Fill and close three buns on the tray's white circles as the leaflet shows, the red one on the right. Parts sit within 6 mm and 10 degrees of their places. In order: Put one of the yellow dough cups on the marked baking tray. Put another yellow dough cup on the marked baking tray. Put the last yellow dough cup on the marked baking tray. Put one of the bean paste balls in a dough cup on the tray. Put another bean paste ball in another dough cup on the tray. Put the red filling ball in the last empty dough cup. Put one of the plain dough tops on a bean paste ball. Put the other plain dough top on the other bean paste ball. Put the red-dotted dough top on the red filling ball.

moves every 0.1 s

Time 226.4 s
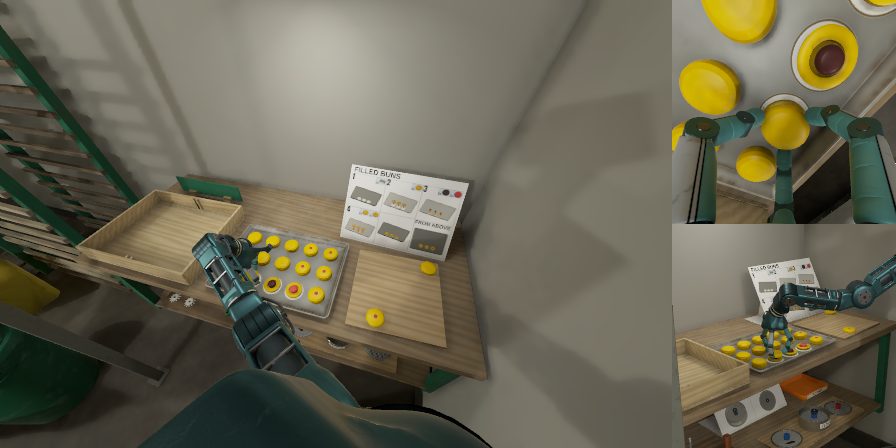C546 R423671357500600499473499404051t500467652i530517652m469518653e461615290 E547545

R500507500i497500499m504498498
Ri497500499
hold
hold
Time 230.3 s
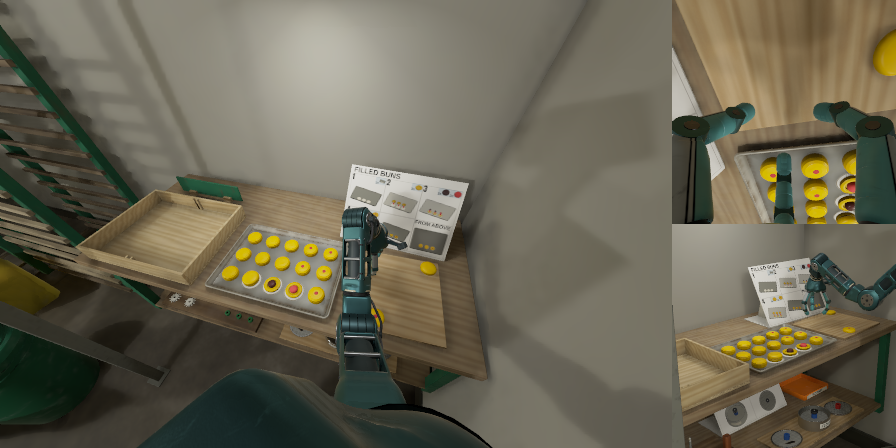C546 R529657362500600500419500442071t500456653i538522652m462522652e510630294 E547545

R555499504500509500500
R555499503500510499500
R555499503500510499500
R554501503500510500500
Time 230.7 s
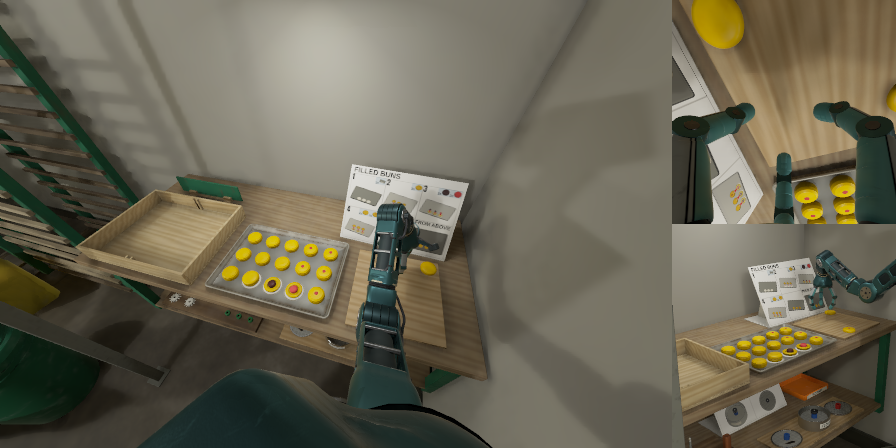C546 R553657363500600499411499454071t500456653i538522652m462522652e522625297 E547545

R554503504501509500500
R552506503501509499500
R548509502501509499500
R539511502500507499500
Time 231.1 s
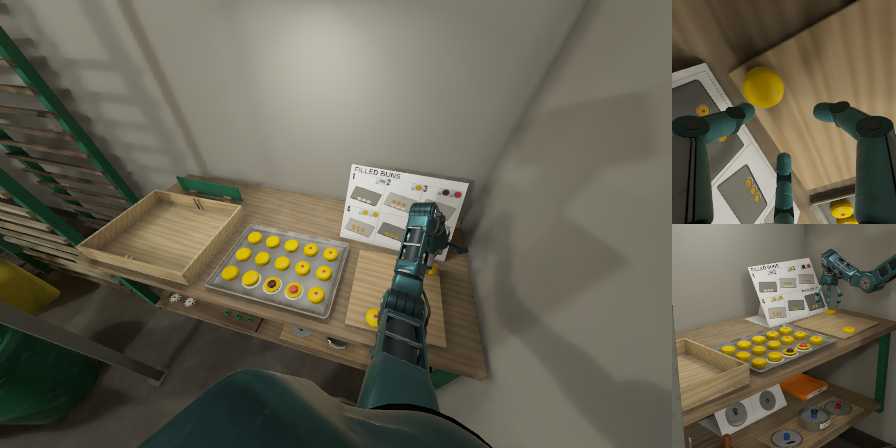C546 R576659364499600500405499467071t500456653i538522652m462522652e534617300 E547545

R528512502500505499500
R516509501501503499500
R506504500
R501501500
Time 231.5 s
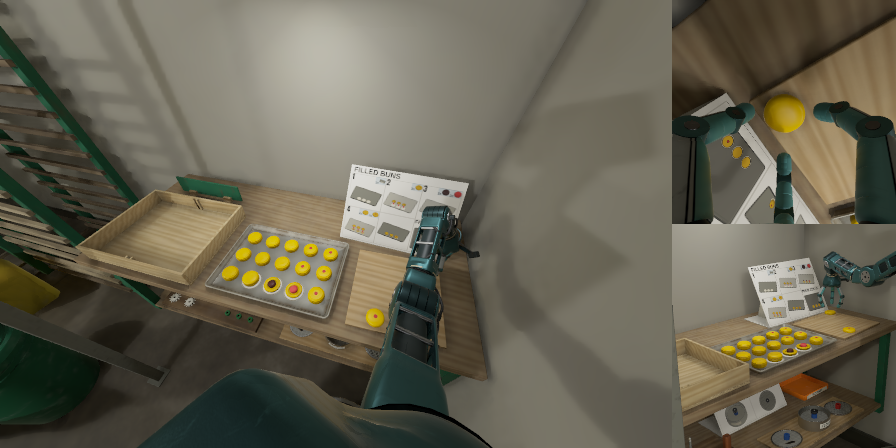C546 R584663364500600500404500472071t500456653i538522652m462522652e538613301 E547545

hold
hold
R499508501
R499516501
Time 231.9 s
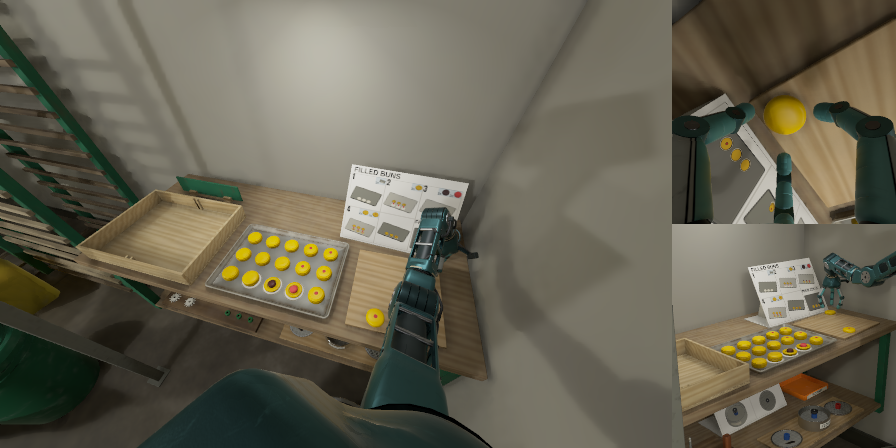C546 R584666365500600500404500472071t500456653i538522652m462522652e538613301 E547545

R500519500
R500517500
R500513500
R500508500
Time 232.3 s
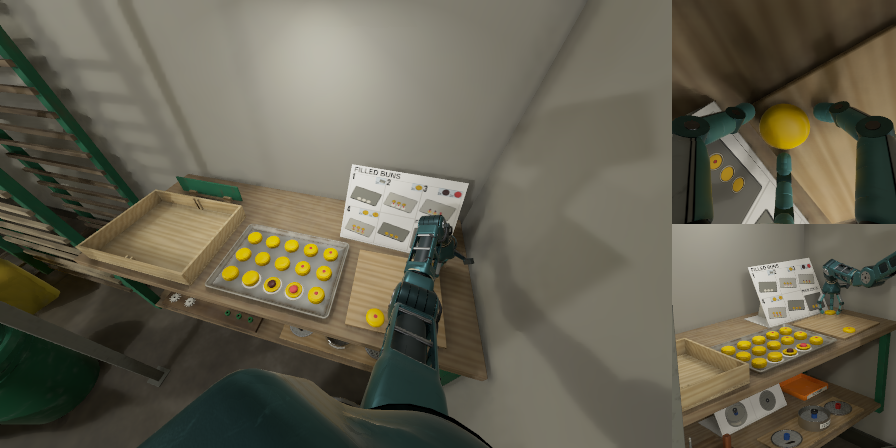C546 R584672365500600500404500472071t500456653i538522652m462522652e538614301 E547545

hold
hold
Rt500503500i498499500m502499500
R500500500t500509500i493496500m507496500
Rt500512500i490494500m510494500
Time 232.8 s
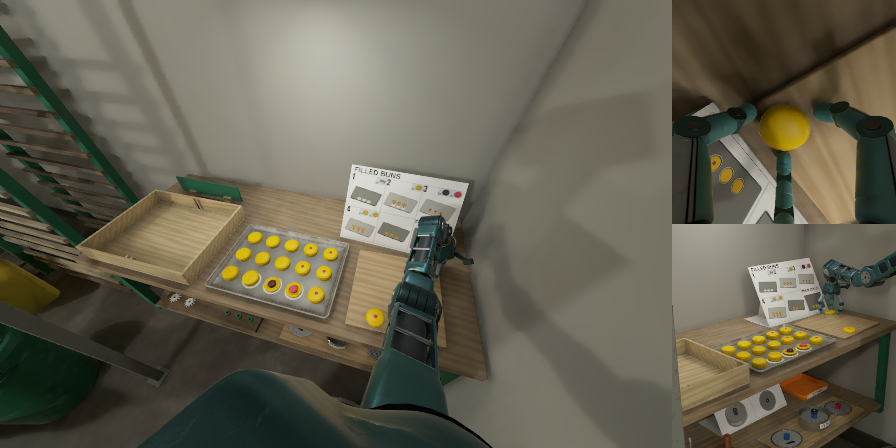C546 R584672365500600500404500472066t500460653i537521652m464521652e538614301 E547545

Rt500513500i490494500m510494500
Rt500506500i490494500m509495500
Rt500502499i498499499m502499499
Rt500503498i496498498m504498498
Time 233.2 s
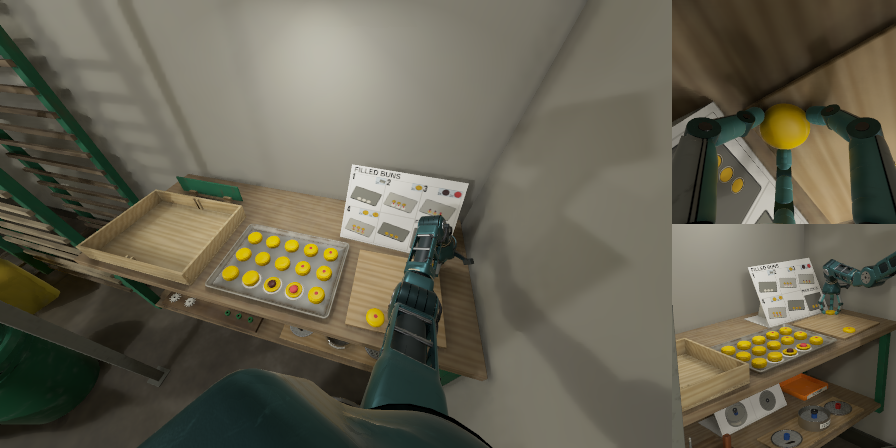C546 R584672365500600500404500472053t500467653i531518653m469518653e538614301 E547545

hold
hold
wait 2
R500498500
R500492500
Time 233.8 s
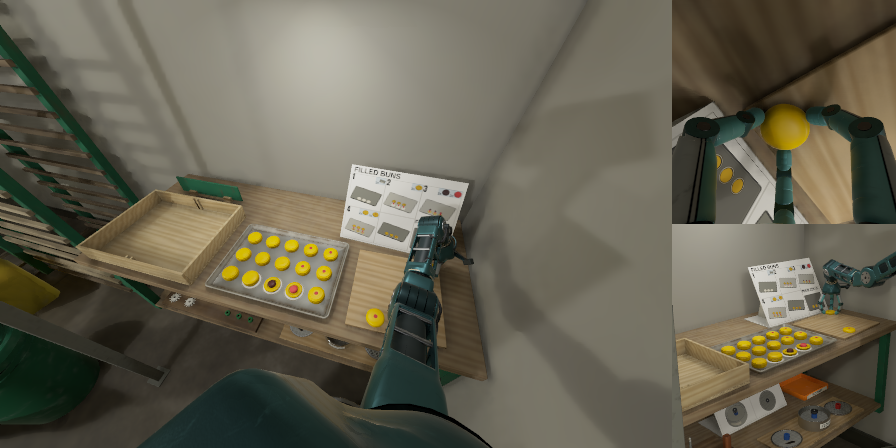C546 R584672365500600500404500472052t500467652i531518652m469518652e538614301 E547545

R499484500
R495476500500498500500
R487472499500495500500
R472474497499492500500
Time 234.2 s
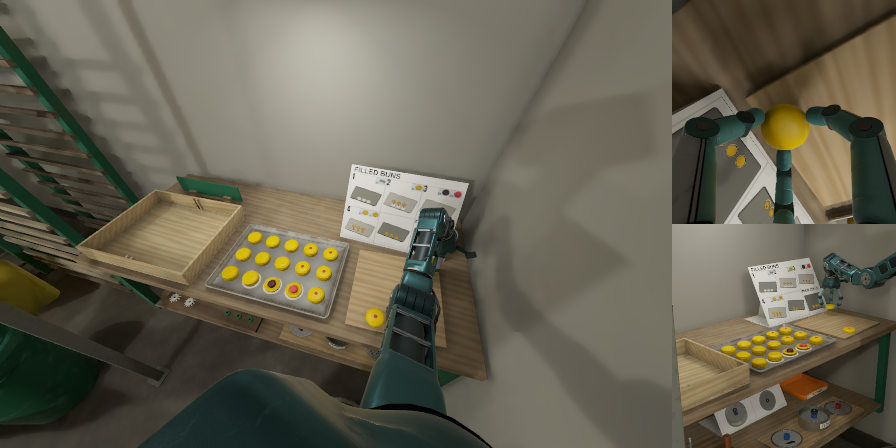C546 R581663365500600501405501469052t500468652i530518652m469518652e536615300 E547545

R458481495499490500500
R450489494500490500500
R448495494500490501500
R447498494499490501500
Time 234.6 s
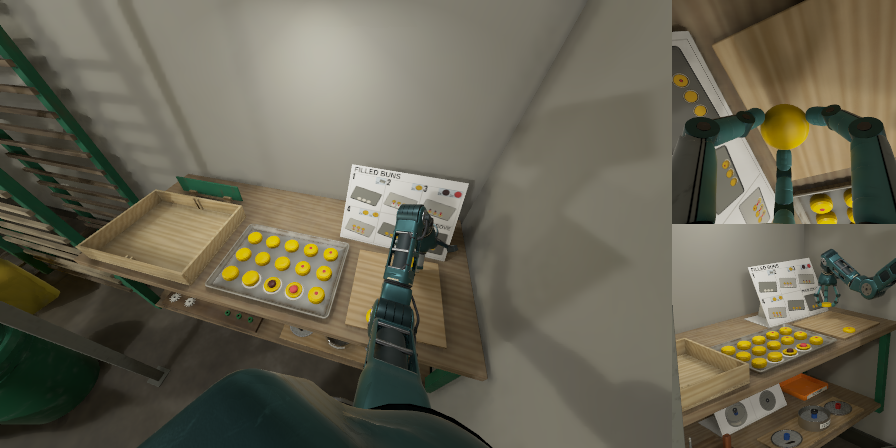C546 R562657363501600501411501455052t500468652i530518652m470518652e526624296 E547545

R447500495499490501500
R447501495499489500500
R448501495499489500500
R448500494500490501500
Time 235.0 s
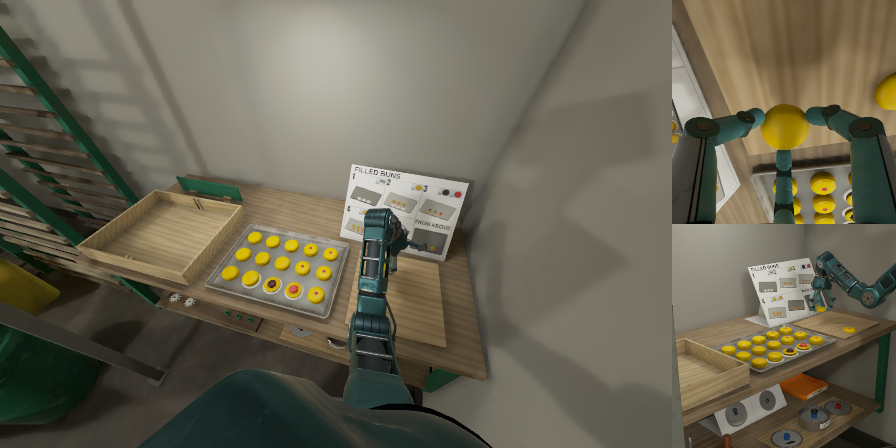C546 R538657361501600500419501441052t500468652i530518652m470518652e515630293 E547545

R448500494500490501500
R448500494499490501500
R448500495499490500500
R448500495500490500500
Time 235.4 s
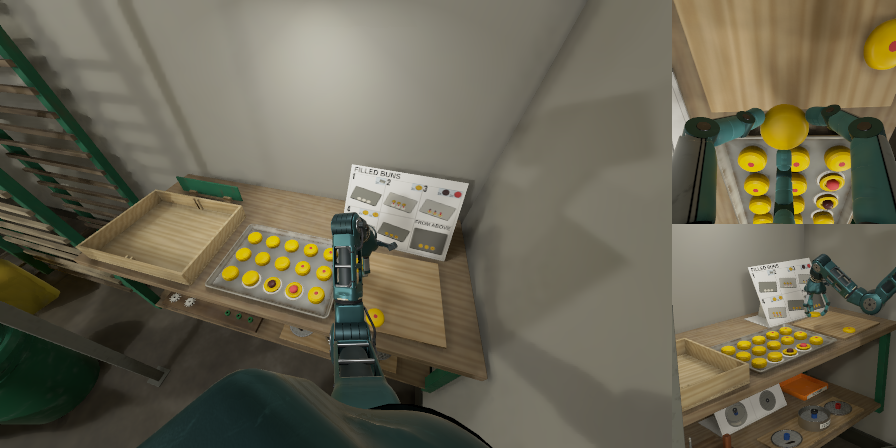C546 R515657358501600500429500429052t500468652i530517652m470518652e504633290 E547545

R448500494500490501500
R448500494500489501500
R449500495500489501500
R449500495500490501500
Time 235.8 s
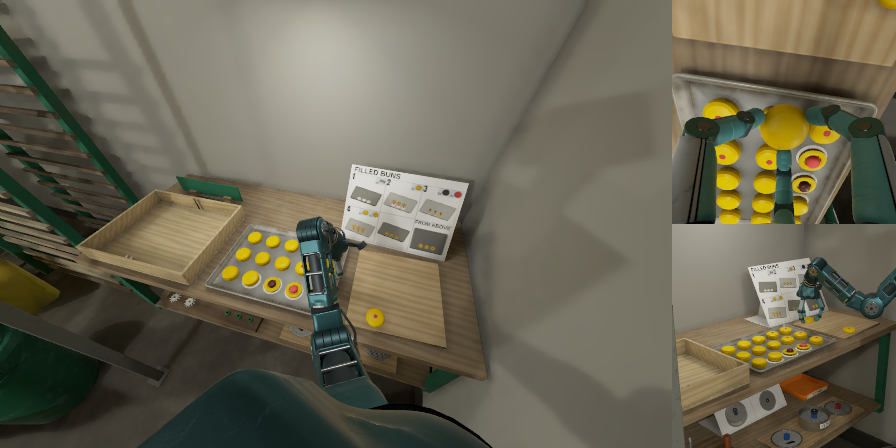C546 R492657356500600500442500419051t500468652i530517652m470518652e495634287 E547545

R448500494500490500500
R448500494500490500500
R447500495500490501500
R448502495500490501500
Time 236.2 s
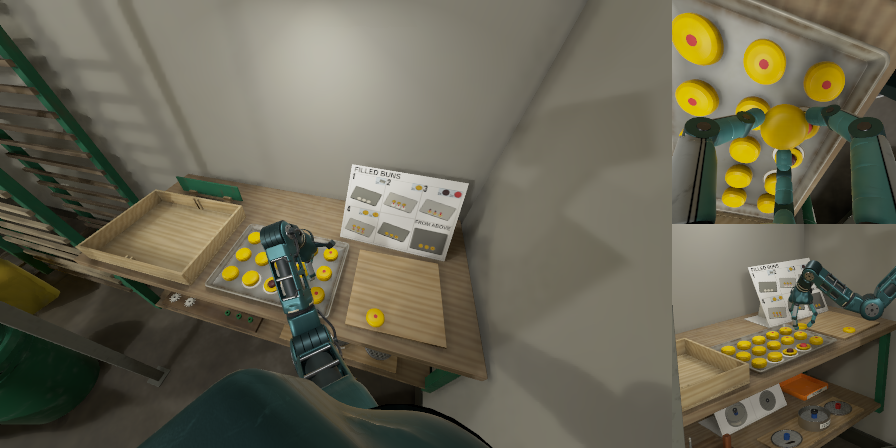C546 R469657354500600500454500411051t500468652i530517652m470518652e484632286 E547545

R449505494500490500500
R453508495500490500500i497499500m504498499
R458511495500491501500
R468512496500493501500
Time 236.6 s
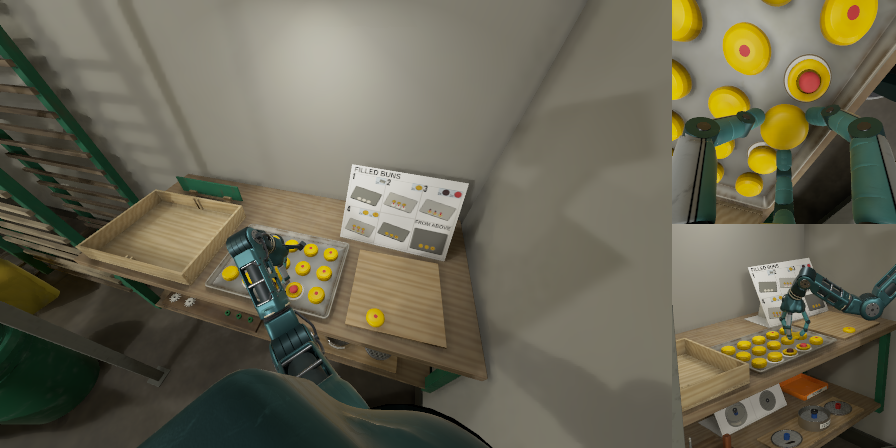C546 R449660352501600500468500405051t500468652i530517652m470518652e476630285 E547545

R479511497500495501500i497499499
R490507499i497499499
Ri497500499
Ri497500499
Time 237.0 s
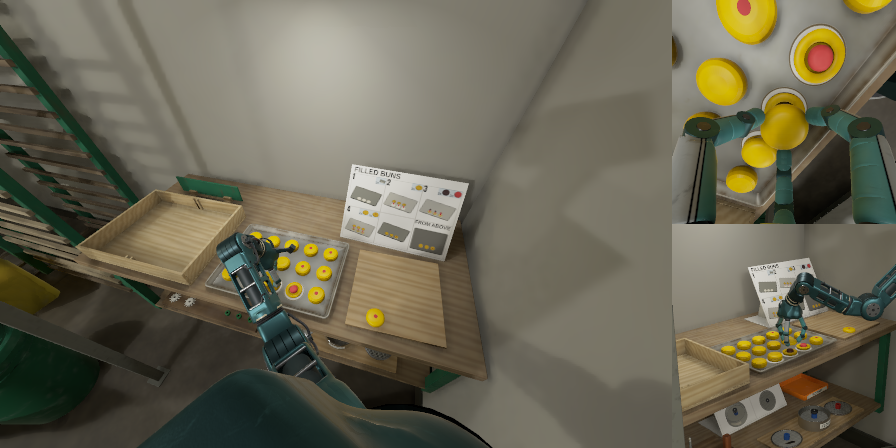C546 R443664351500600500472500404051t500468652i530517652m470518652e473629284 E547545

Ri497500500
Ri497500500
Ri497500500
R500504500i496499499m504498499
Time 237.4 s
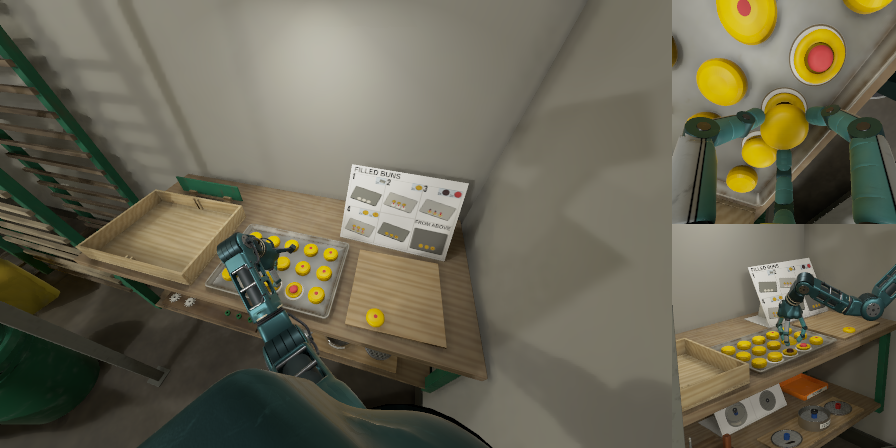C546 R443664351500600500472500404051t500468652i530518652m470517652e474629284 E547545

R500511500i496499499
R499515500t500502500i496500499
R499515499i496500499
R500513500i497500499
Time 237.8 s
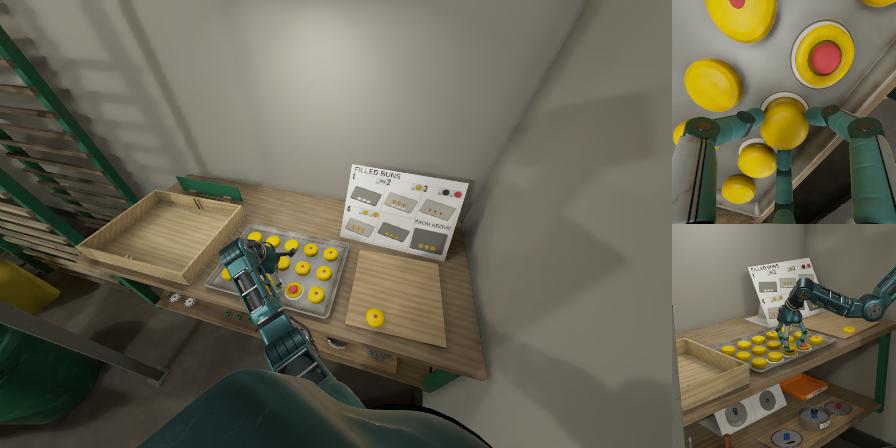C546 R443669351500600500472500404051t500468653i530517652m470517652e474630283 E547545

R501509500i497500499
R500504500i497500499
Ri497500499
R500500500500499500500i496500499
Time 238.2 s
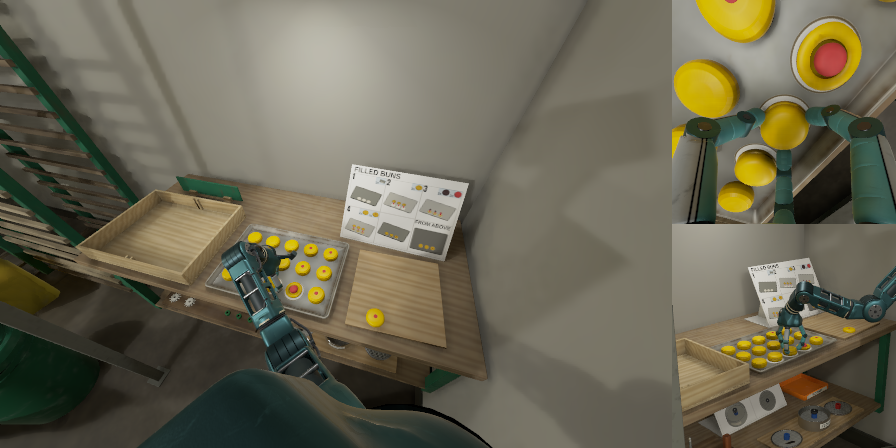C546 R443672351500600500472500404051t500468653i530517652m470517652e474631282 E547545

Ri496500499
Ri497500500m505498499
Rt500501500i498500500m502499500
Rt500499500i499500500m500500501
Ri501500500m499501500
Rt500498500i502501500m499501500
Rt500498500i502501500m498501500
Rt500497500i503502500m497502500
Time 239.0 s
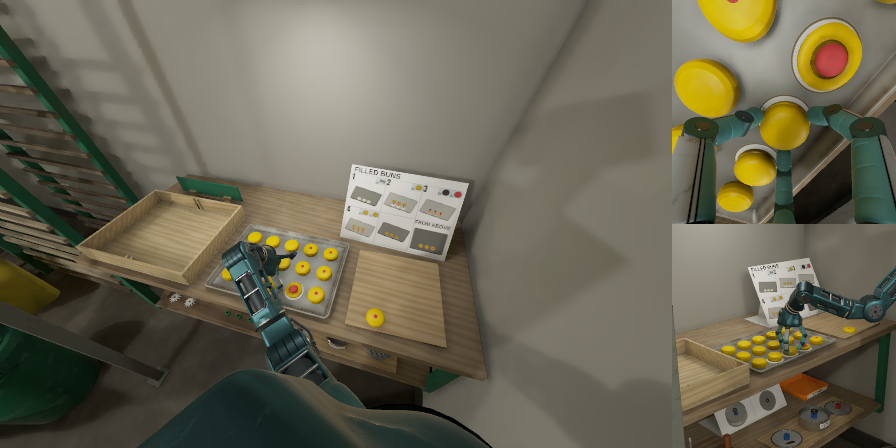C546 R443672352500600500473500404055t500466653i532518652m468518652e475631282 E547545

Rt500490500i507504500m493504500
hold
Ri504502500m496502500
hold
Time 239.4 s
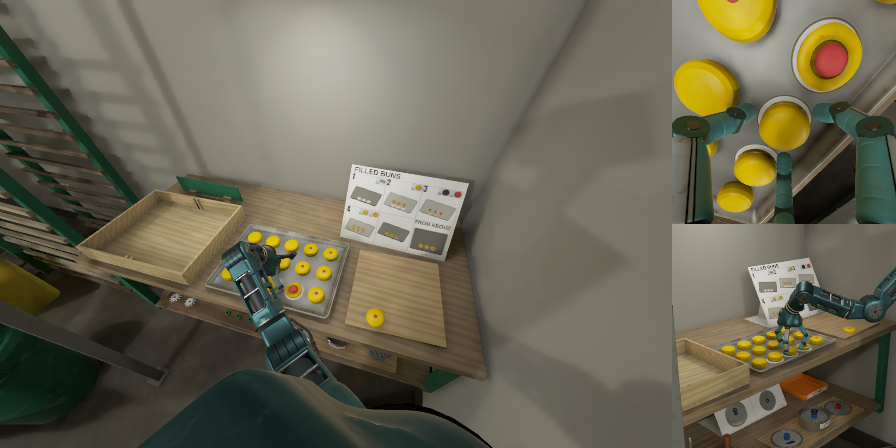C546 R443672352500600500473500404071t500456653i538522652m462522653e475631282 E547545

hold
hold
R500496500
R500488499
R504479498500502500500
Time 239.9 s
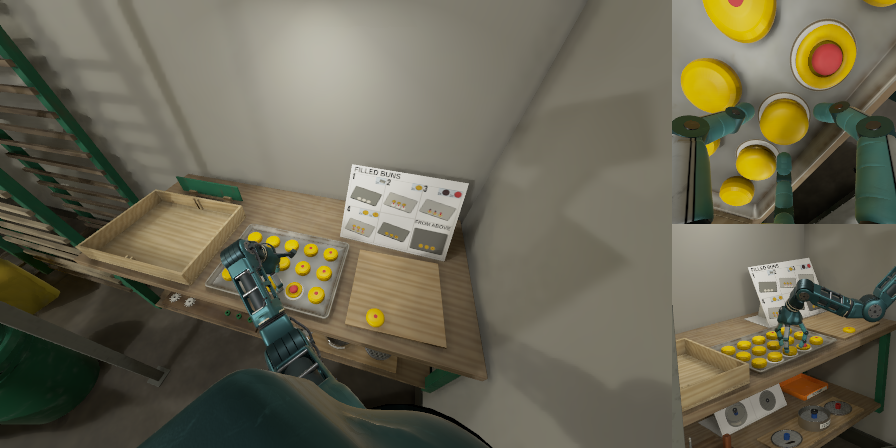C546 R443668351500600500473500404071t500456653i538522652m462522653e474631283 E547545

R511472496500505500500
R524473493500509500500
R538479487500511500500
R549487483499512499500
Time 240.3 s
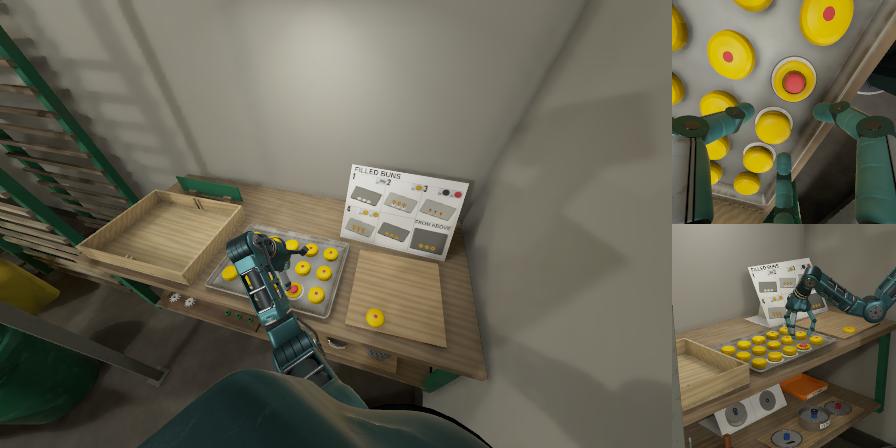C546 R456658347500600501460501409071t500456653i538522652m462522653e478632282 E547545

R553493482499512499500
R554498482499512499500
R554500481499512500500
R554500481499512500500
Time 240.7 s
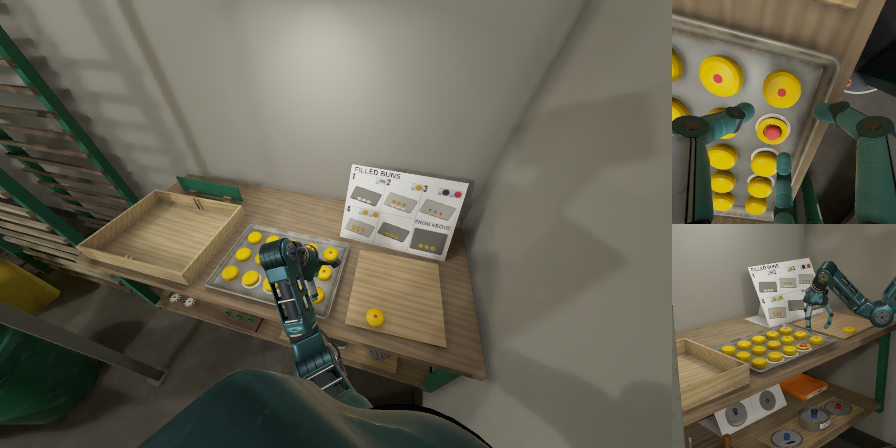C546 R479657338499600500444500417071t500456653i538522652m462522653e488639277 E547545

R554500482500512499500
R554501482500512499500
R554501481499512499500
R553502482499512499500
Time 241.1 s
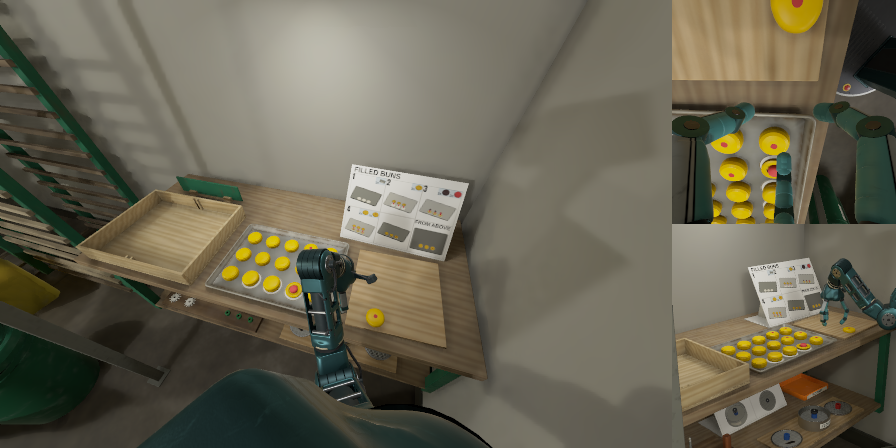C546 R502657330499600500430500429071t500456653i538522652m462522653e498644271 E547545

R553503482499512499500
R551506483500512499500
R547510484500511499500
R539512486500509499500
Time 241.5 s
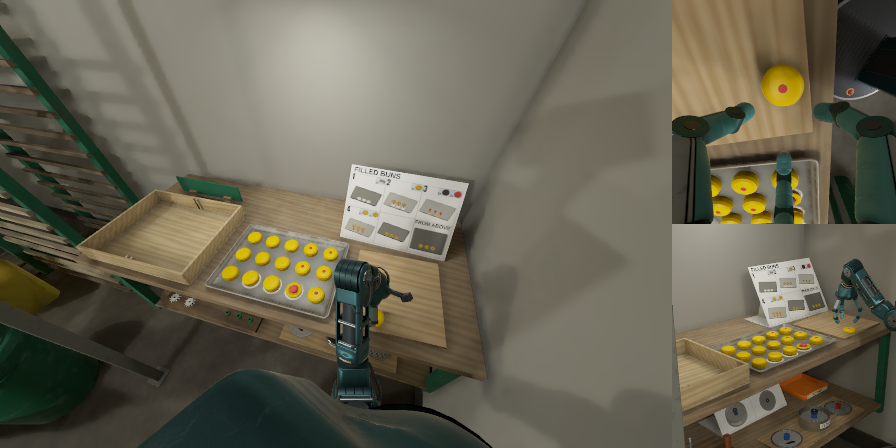C546 R523660323500600500418500442071t500456653i538522652m462522653e506647265 E547545

R528512490500507499500
R516510495500505500500
hold
R501501500
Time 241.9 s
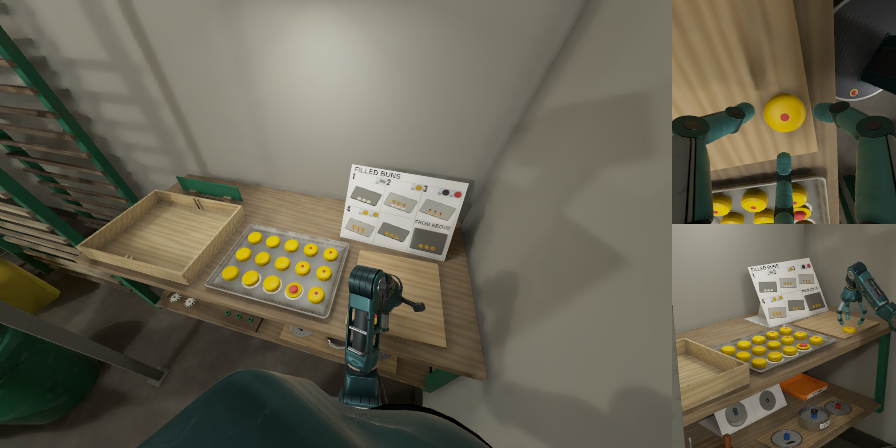C546 R529663321499600500415500447071t500456653i538522652m462522653e509648261 E547545

hold
hold
R500508500
R500516500
R500519500
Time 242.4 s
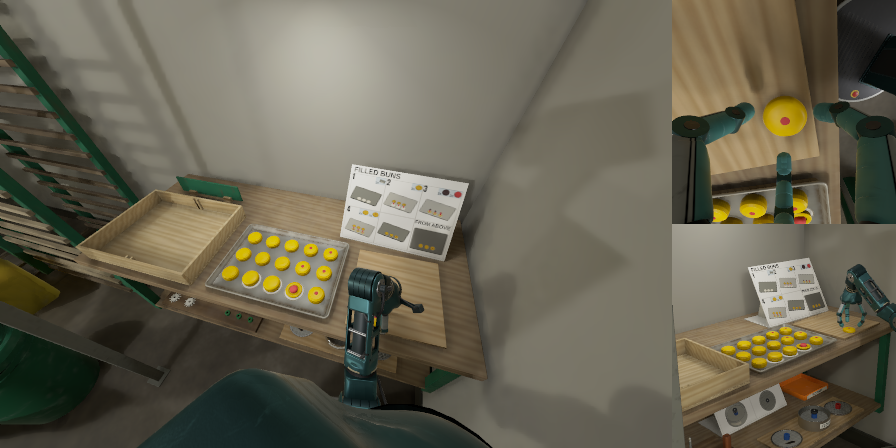C546 R529667321500600500415500447071t500456653i538522652m462522653e509648259 E547545

R500517500500500499500
R500512500
R500508500500500500500
hold
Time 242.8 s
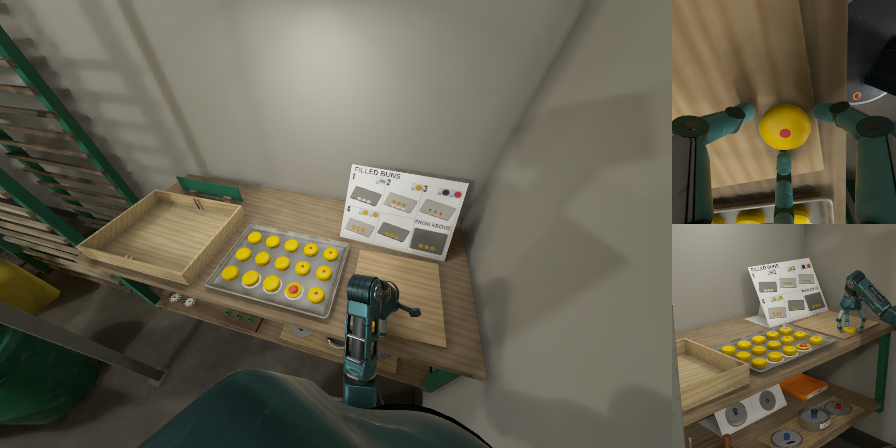C546 R529672321500600500415500447071t500456653i538522652m462522652e508649256 E547545

hold
Rt500503499i498499500m502499500
R501500500t500509499i493496500m507496500
Rt500512500i490494500m510494500
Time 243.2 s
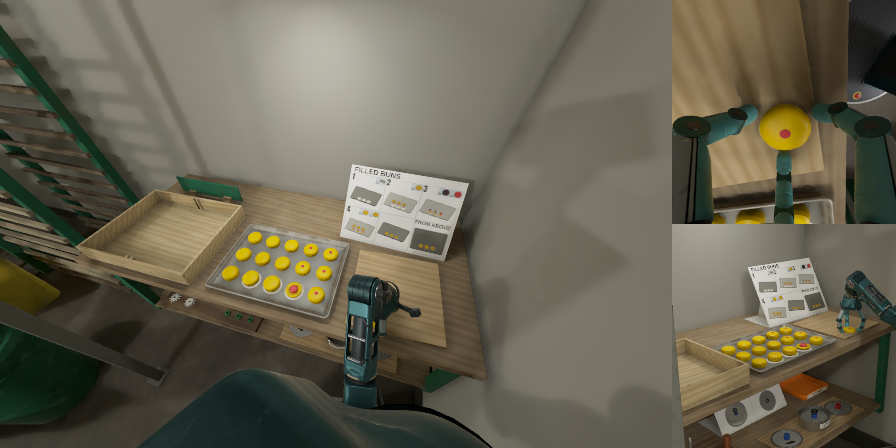C546 R529672321500600500415500447067t500459652i537521652m463521652e508649255 E547545

Rt500511500i501500500m510494500
Ri499499499
Rt500500499i495497499m502499499
hold
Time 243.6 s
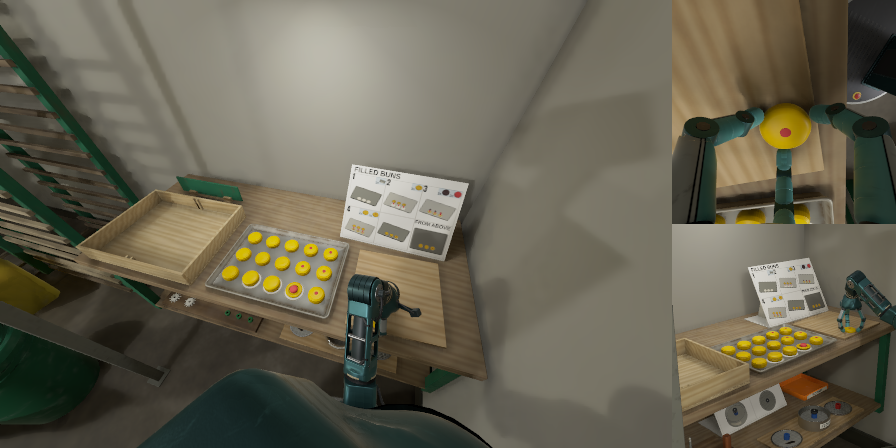C546 R529672321500600500415500447055t500466652i533519652m469518652e508649256 E547545

Rt500503499i493496500m505497499
Ri496498499m504498499
hold
hold
R500499500
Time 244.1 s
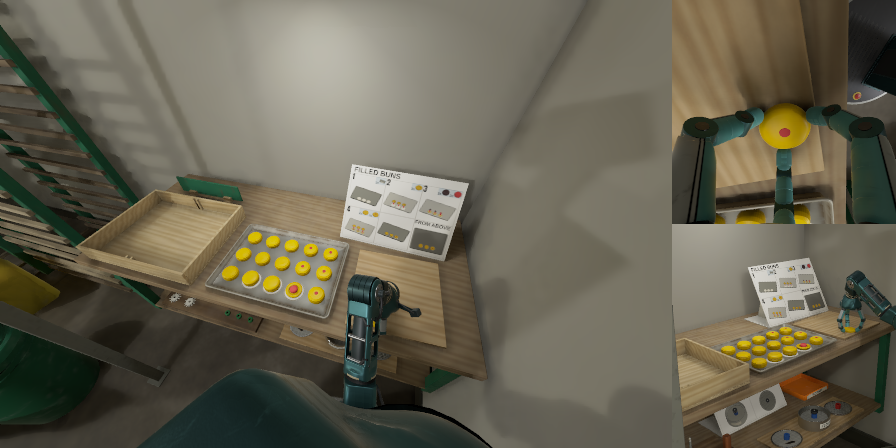C546 R529672321500600500415500447052t500466652i531518652m470517652e508649256 E547545

R500493500
R499484500500499500500
R495476502500496500500
R488472504500493500500
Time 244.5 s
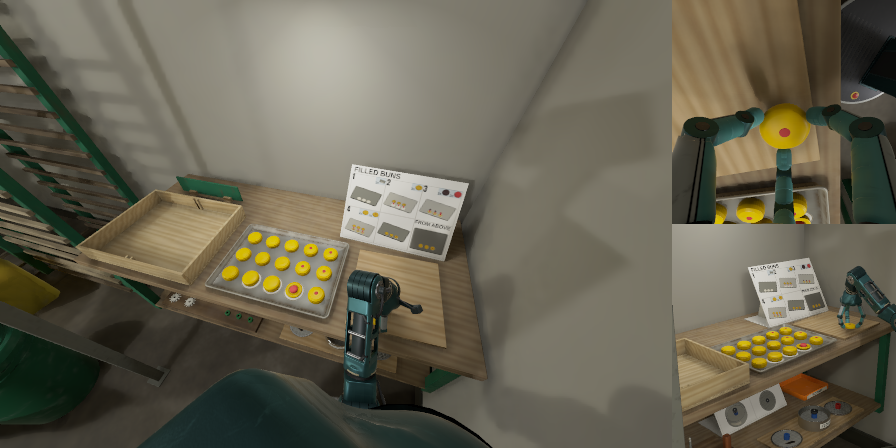C546 R528666321500600500417500445052t500467652i531518652m470517652e508648259 E547545

R474475509500490500500
R461480514499487500500
R454488517499486500500
R452494518500486500500
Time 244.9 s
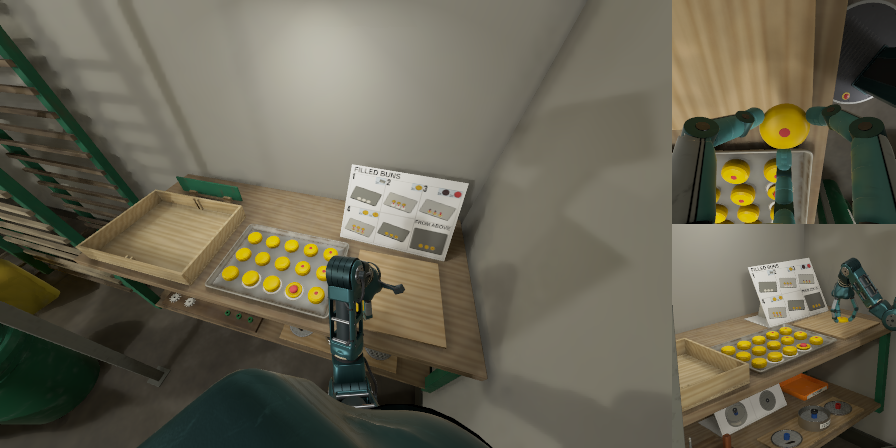C546 R514657326501600500428500431052t500467652i531518652m470517652e504646267 E547545

R452498518500486501500
R452499518500486501500
R452500517500486501500
R451501517500486501500
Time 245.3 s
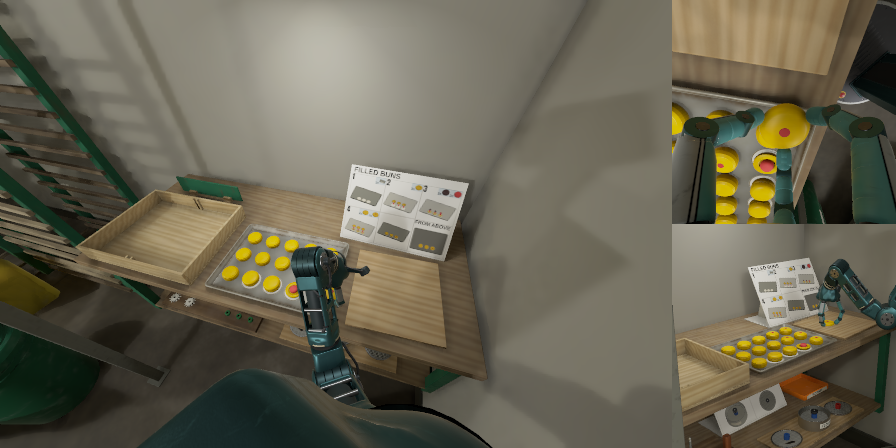C546 R492657335501600499444500417052t500467652i531518652m470517652e496643273 E547545

R452503518501486501500
R453505517501486501500
R456509516500487501500
R462511514500489501500
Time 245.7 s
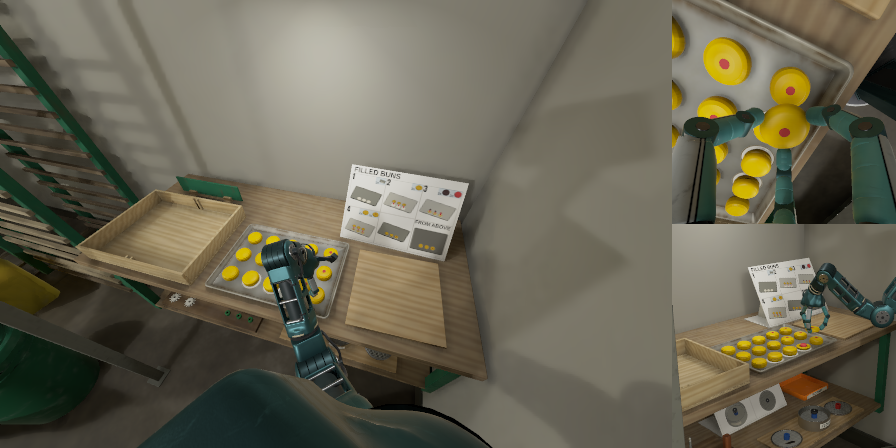C546 R472659342501600499463500407052t500467652i531518652m471517652e488639277 E547545

R471512511501491501500
R481511507501493501500
R491507503
R497502501
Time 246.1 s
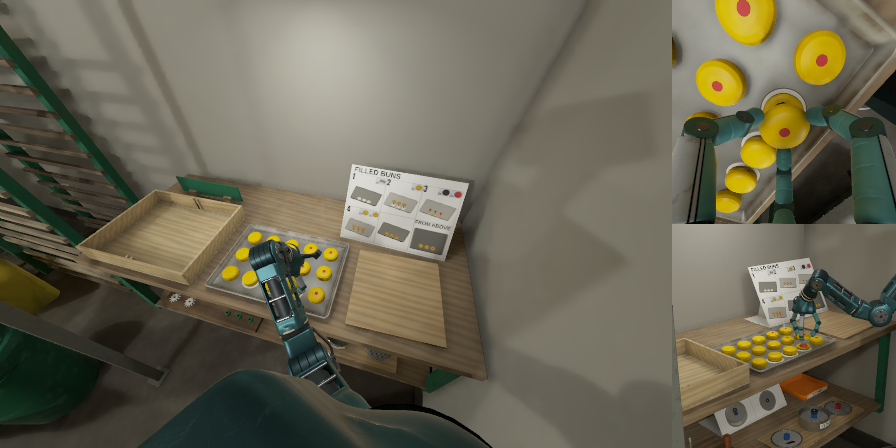C546 R463664346500600500473500404051t500467652i531518652m471517652e485638278 E547545

R500500500500500500500
R501500500t500503499i498498500m502497500
R501501500i498498500m502497500
R500507500i498498500m502497500
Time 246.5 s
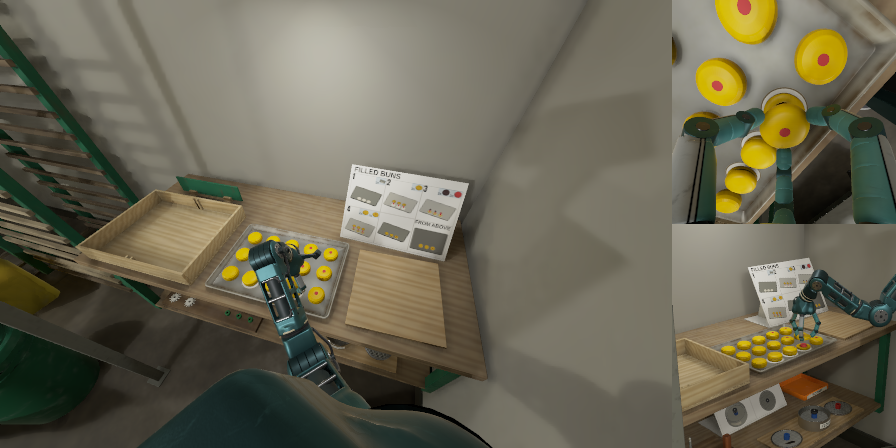C546 R463664346500600500473500404051t500467652i531518652m471517652e485638278 E547545

R499513500i498497499m502497499
R499516500
R500515500
R500511500i498497499m502498499
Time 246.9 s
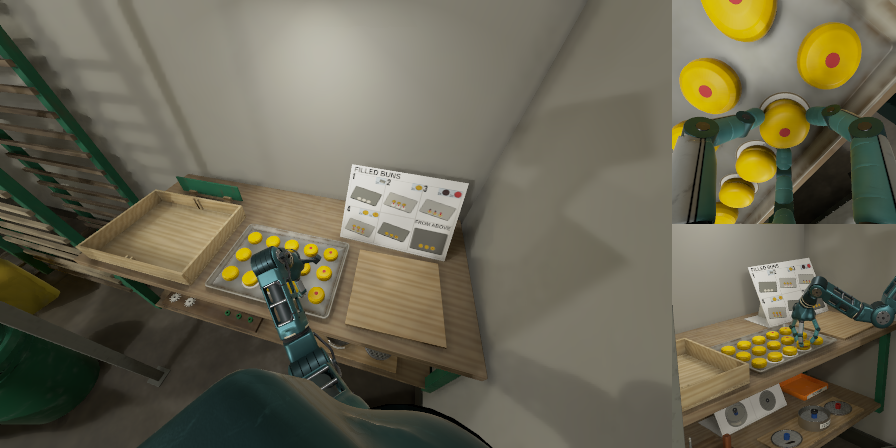C546 R462671346500600499473500404051t500467652i531518652m471517652e486639276 E547545

R500507500i498497499m502498499
Ri498497499m502498499
Ri498497500m502498500
Ri498497500m502498500
Ri498497500m502498500
Rt500502500i499498500m501498500
Rt500501500i500499500m500499500
Rt500499500i501500500m499500500
Ri501501500m499501500
Rt500498500i502501500m498501500
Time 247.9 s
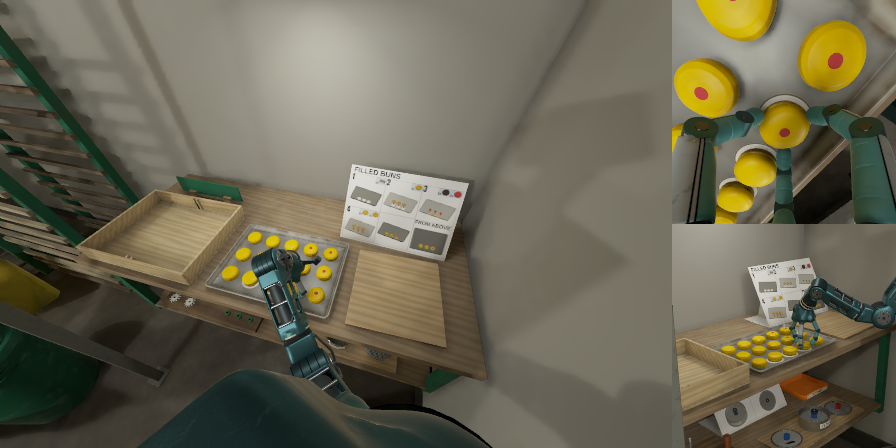C546 R462672346500600500473500404053t500466652i532518652m470517652e486639276 E547545

Rt500497500i502501500m497501500
Rt500493500i505503500m495503500
Rt500493500m495503500
hold
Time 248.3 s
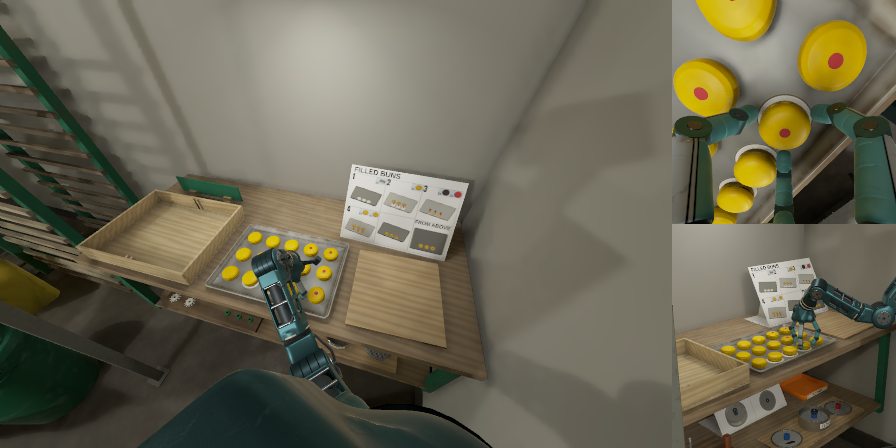C546 R462672346500600500473500404065t500459652i536521652m465520653e486639275 E547545

hold
R500499500
R500492500
R500484500
R501474500
